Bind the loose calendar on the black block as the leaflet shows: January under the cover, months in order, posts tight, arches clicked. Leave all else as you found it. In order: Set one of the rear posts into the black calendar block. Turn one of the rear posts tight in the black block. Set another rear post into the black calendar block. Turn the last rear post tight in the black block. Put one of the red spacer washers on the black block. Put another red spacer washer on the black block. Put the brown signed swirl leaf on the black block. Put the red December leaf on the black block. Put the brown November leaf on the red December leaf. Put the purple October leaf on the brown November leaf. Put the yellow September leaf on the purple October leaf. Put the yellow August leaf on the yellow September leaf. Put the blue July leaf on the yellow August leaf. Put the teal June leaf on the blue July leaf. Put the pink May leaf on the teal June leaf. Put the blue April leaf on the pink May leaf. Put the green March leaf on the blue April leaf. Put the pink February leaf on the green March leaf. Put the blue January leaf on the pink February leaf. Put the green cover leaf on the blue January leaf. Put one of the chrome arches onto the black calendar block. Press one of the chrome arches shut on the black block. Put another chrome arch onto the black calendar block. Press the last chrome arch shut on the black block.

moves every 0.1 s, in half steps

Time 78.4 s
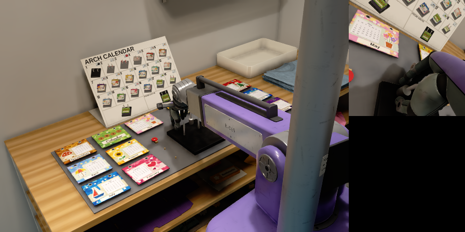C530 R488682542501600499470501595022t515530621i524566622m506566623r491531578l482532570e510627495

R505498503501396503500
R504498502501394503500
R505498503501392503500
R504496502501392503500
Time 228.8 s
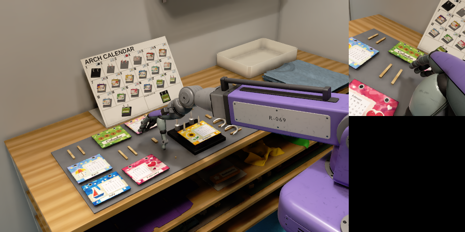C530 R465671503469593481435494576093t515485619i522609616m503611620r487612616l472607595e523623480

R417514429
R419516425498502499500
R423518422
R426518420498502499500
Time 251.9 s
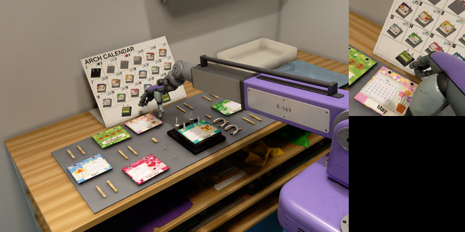C530 R460676563471593478433497574093t515484619i521609616m504611619r488611616l472607595e513627535

R468534519
R487518509
R496506503
hold
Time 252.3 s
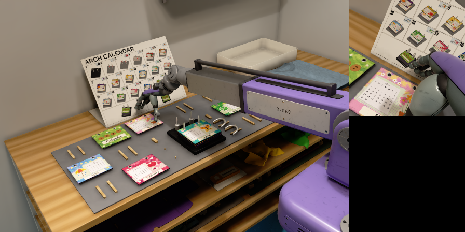C530 R457680565470593478434496575093t515484619i521609616m504611619r488611616l472607595e508631538

hold
hold
R503506499501500498500
R503516499
R504528497500498500500
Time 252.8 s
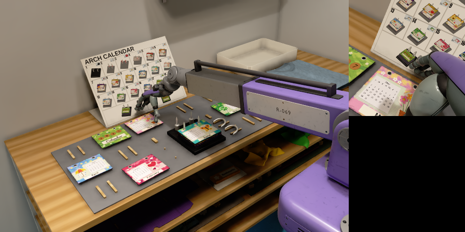C530 R457682565471593479434497575093t515484619i521609616m504611619r488611616l472607595e508633538

R504536497
R503532499500498500500
R503522499
R503510499
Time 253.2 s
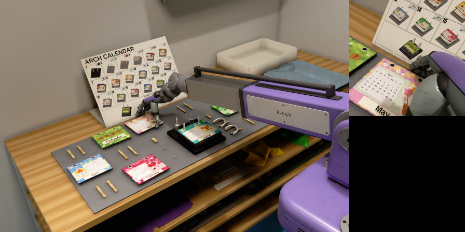C530 R457689565472593478432497574093t515484619i521609616m504611619r488611616l472607595e508639538

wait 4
R503496499
hold
R503496499
hold
hold
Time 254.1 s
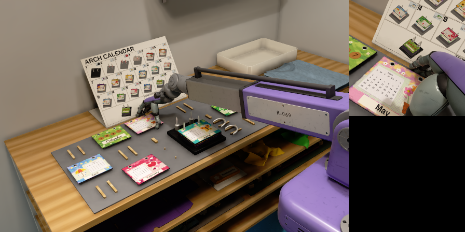C530 R457689565472593478432497574093t515484619i521609616m504611619r488611616l472607595e508639538

Rt500503502i500494503m500497502r500495503l500494504
Rt500507503i500491504m500493503r500491503l500491505
Rt500510503i500489504m500490503r500489502l500490506
Rt500504501i500490503m500495501r500493501
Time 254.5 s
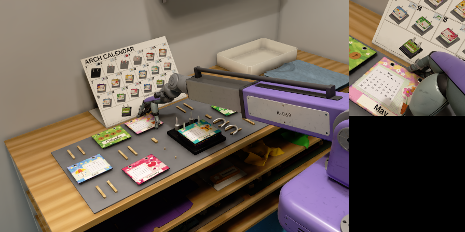C530 R457689565471593478432496574093t516486620i521601620m504606622r488605618l472597601e508639538

Ri500501500m501500500r500498501l500501500
Rt498508502i500502499m501500500r500497501
hold
Rm500497500r500496501
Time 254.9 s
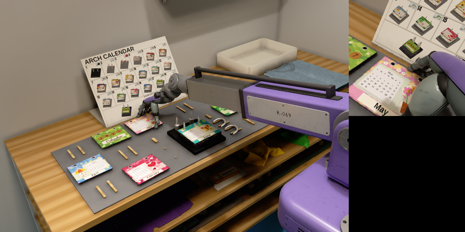C530 R458689565471593478432496574093t516489621i521602619m504608621r487607618l472599600e508639538

Rt497505500i500499500r500494502
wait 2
R501486498
R504472497
R510452494t496504500i500498501m501496501r501494502
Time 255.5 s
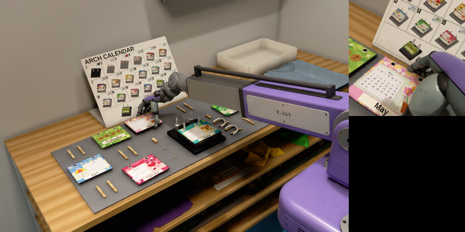C530 R457686565472593478433497574093t516489621i521602619m503608621r487607618l472599600e508637538

R522436487
R545430474
R566434462
R579444455i500501500r501501500
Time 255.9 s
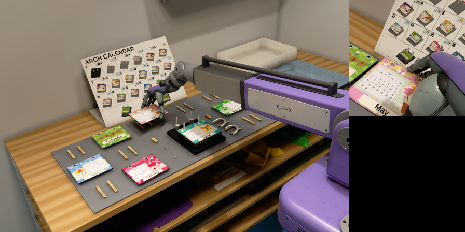C530 R466673560471593479433496574093t515489621i521600620m504608621r488607618l472599600e516625532

R585454451r501494502
R586466450r501499500
R590472447
R593480446
